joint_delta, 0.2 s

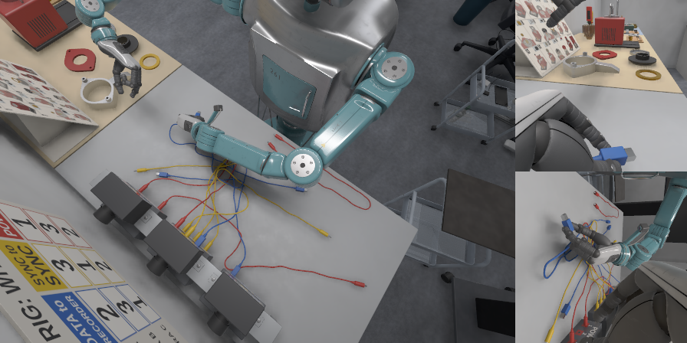R joints 110 88 -99 101 140 -61 -129, 498 -368 178, 65 24 -72, -35 94 0, 12, tips 16 28 124, 15 66 125, 7 43 74. L joints 84 0 -96 78 106 -32 13, 384 -215 51, -58 -33 -74, -48 88 -2, 3, tips 16 -34 124, 16 -58 125, 7 -45 62. Torso joints 195. Base. Camera 658 249 809, -31 -20 -93, -62 78 4

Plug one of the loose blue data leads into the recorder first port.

R499500500499500500500499t500500500i500499500m500500500 L547564434593358622735497t502482494i503518493m500500500 B500500500
